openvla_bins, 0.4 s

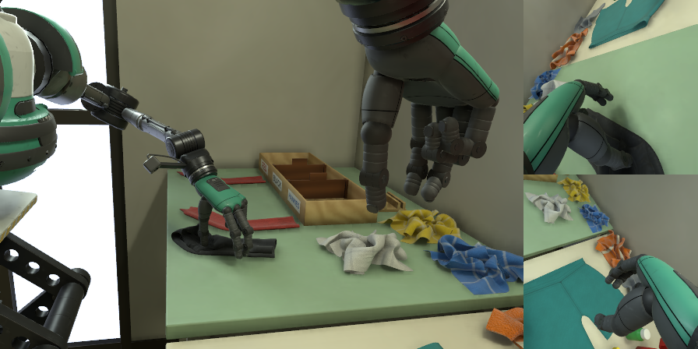R 117 11 354, -5 96 27, 78 -13 62, 49, tips 15 15 125, 23 79 126, 6 79 126, -10 40 66, -22 39 59. L -77 139 825, 5 98 18, -77 -8 63, 87, tips 15 5 124, 24 -98 125, 7 -98 126, -10 -40 66, -21 -39 59. Base. Camera 377, 4 -96 -26

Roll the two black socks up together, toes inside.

128 128 128 128 128 128 131 128 128 128 128 128 128 128 128 128 128 128 128 128 128 128 126 121 131 112 115 100 208 128 122 129 128 131 129 128 131 128 128 128 127 128 128 128 128 128 128
